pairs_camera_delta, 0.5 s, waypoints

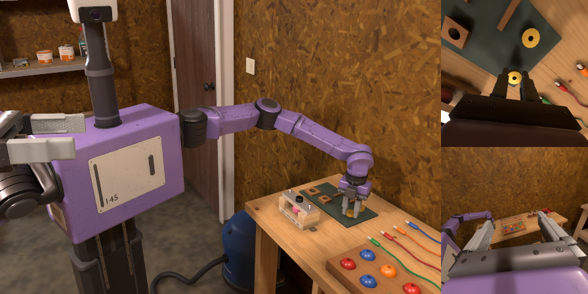R -209 -17 490, 97 -5 22, 22 36 -90, 94. L 452 224 1211, 3 91 42, 81 23 -54, 27. Base. Camera 757, -2 -91 -42

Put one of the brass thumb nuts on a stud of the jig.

R: position x=-1 y=+0 z=+0 rotation rx=-0.1 ry=+0.0 rz=+0.0 | L: position x=-44 y=-82 z=-45 rotation rx=-0.8 ry=-36.8 rz=-17.0 grip=-27 | base forward=+0 left=+0 turn_left=+0.0
